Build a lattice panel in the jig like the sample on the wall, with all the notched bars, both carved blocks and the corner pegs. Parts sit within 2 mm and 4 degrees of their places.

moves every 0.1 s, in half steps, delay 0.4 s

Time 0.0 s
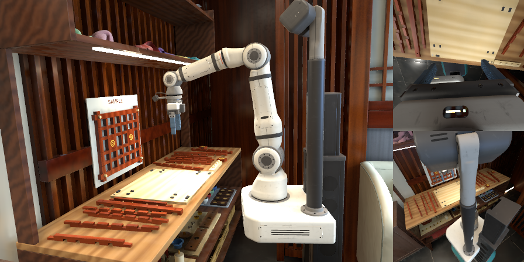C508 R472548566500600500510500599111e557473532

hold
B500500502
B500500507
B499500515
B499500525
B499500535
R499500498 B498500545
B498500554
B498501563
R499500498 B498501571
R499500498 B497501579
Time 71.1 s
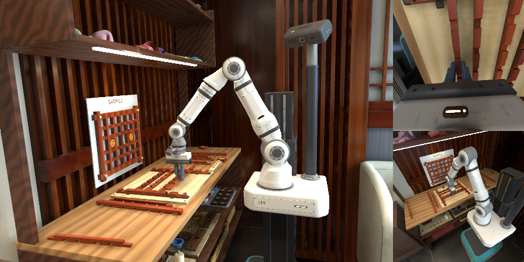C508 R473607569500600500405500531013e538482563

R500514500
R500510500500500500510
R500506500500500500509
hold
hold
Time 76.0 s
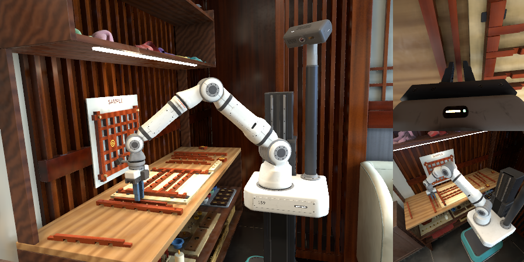C508 R433612525500600500533500594022e510503543

R500498500498500501478
hold
hold
hold
hold
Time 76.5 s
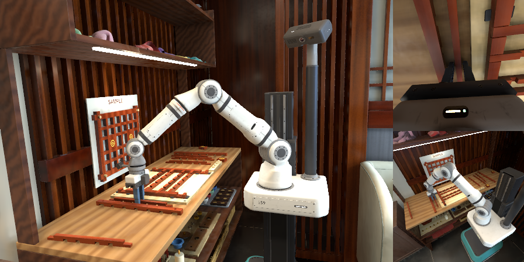C508 R433614525500600500533500594022e509504542

hold
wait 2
R500480500
R501458502
R505430511
R512420526
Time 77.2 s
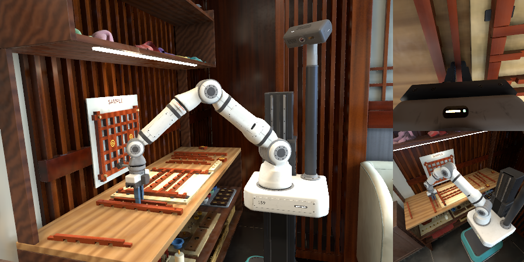C508 R433614525500600499533501594013e509504543

R525434556500498500500
R541462583
R547486596502498499500
R544500593502498499500
R538516580
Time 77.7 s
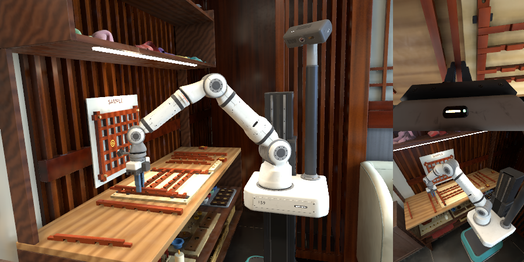C508 R436599531500600499533501594013e517496547

R530528564500498500500
R518534538
R507532514
R501522502
R499512498
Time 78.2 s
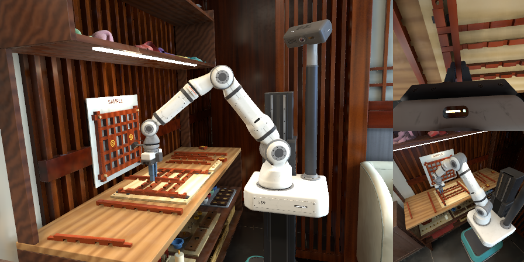C508 R446600553500600499531501595013e524490556

hold
hold
hold
hold
hold
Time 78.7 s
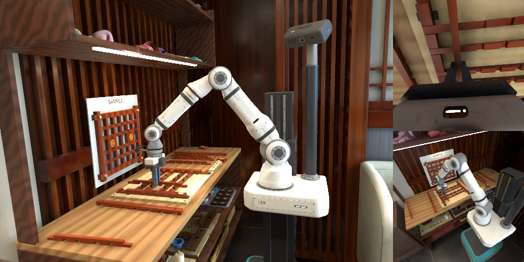C508 R447605555500600500531500595013e522491557

R500500500
R498502501500498500500
R499508503
R500512500
R502514499
R500514500
R501516502
R500518500
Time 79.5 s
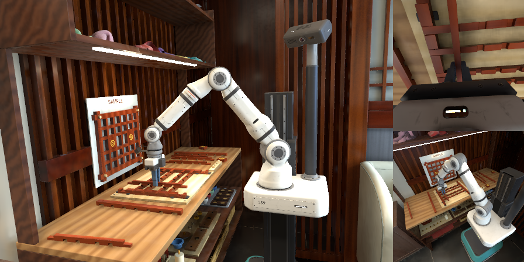C508 R447607555500600500530500595013e521492557

R500516500
R500512500500500500510
R500506500500500500509
hold
hold
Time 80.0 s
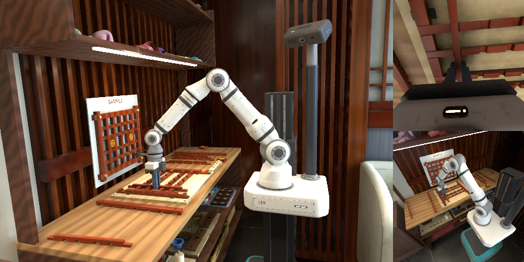C508 R447611555500600500530500595013e519493557

hold
hold
hold
R500478500
R502456503
R508436523
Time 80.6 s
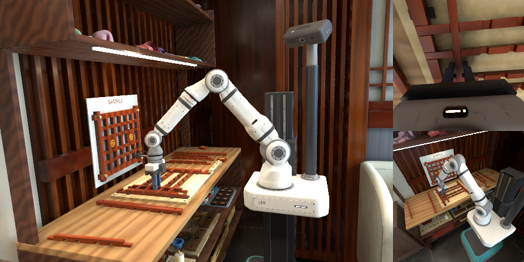C508 R447612555500600500530500595022e519494557

R513434549
R518450579
R524474599
R529492610
R530498612
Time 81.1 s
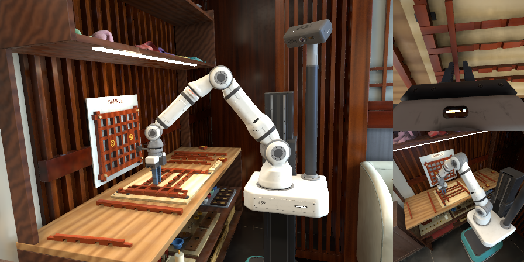C508 R448601560500600500530500595022e525489559

R530500612
R529500610
R529500610
R529500610
R529500610
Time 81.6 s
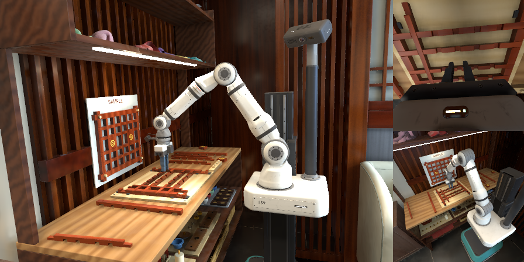C508 R455597588500600499530501595022e531487570

R529500610
R529500610
R528498611
R529500610
R529500610502502499500
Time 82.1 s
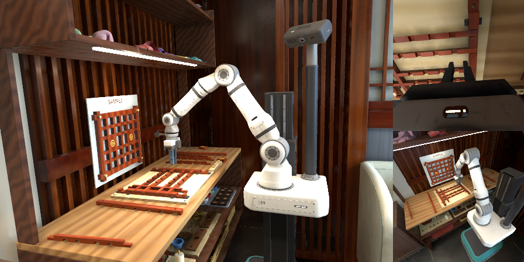C508 R463597617500600499530501595022e533488583

R529500610
R529500610
R528502608
R528506604
R523520590
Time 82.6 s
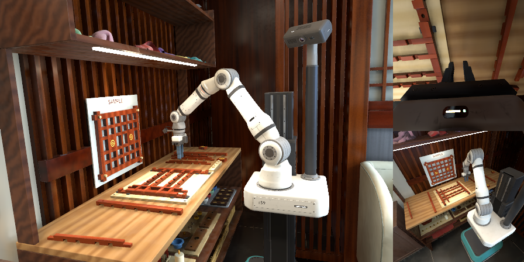C508 R470597646500600499531501595022e534493596

R520534573
R511542543
R504540517
R498524501
R499508498
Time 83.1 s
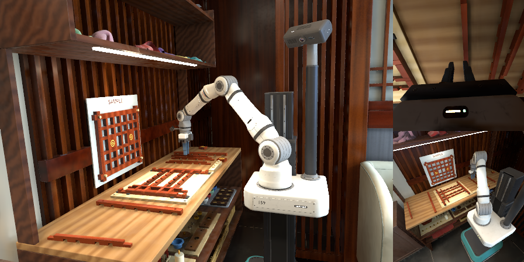C508 R477601671500600499531501595022e533501610

hold
hold
hold
R500514500
R500530500
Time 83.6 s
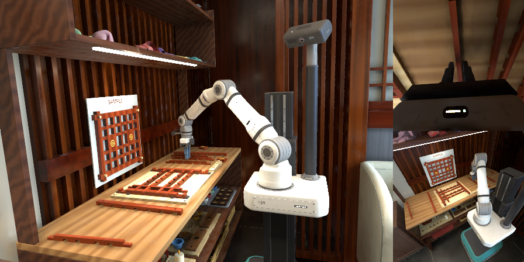C508 R477607674500600500531500595022e532504613

R500538500
R500532500
R499518498
R499506498
hold
R500500500501500502478
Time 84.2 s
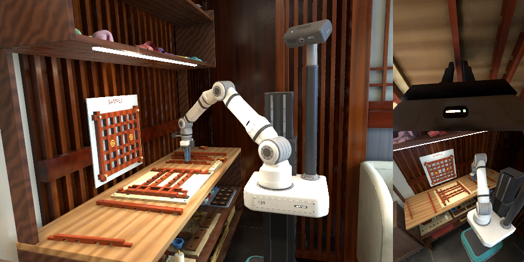C508 R477613674500600500531500595022e531506615

hold
hold
hold
hold
hold
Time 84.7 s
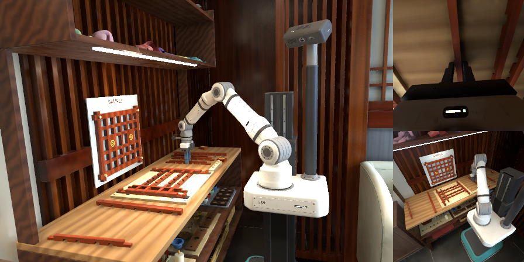C508 R477614674500600500531500595022e531506615

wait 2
R500480500
R501456497
R498428489
R495418474
R488434441
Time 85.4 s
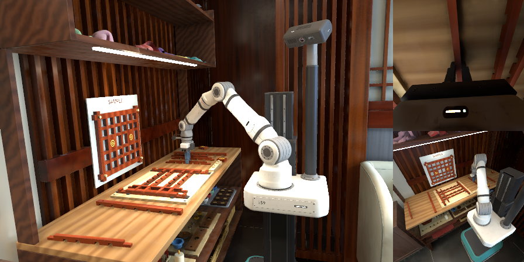C508 R477614673499600500531500595013e531506614

R482460411
R477482393
R478494390
R477500388
R477500388
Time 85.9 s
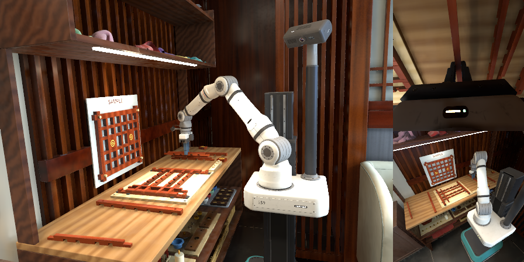C508 R476598665499600500531500595013e535496604

R477498388
R478500390
R478504394
R478508402
R483520416
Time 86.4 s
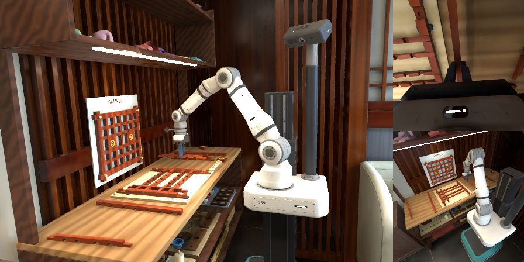C508 R470596636500600501531499595013e535488589

R486530435
R493534464
R498532487
R499522498
R498512501
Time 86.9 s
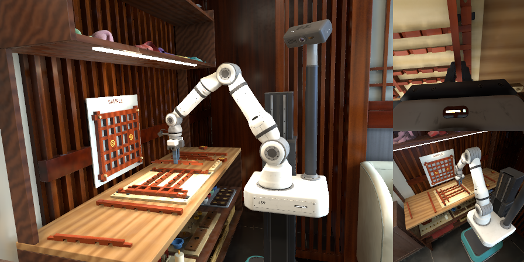C508 R465599611500600501531500595013e534486579

hold
hold
hold
hold
hold
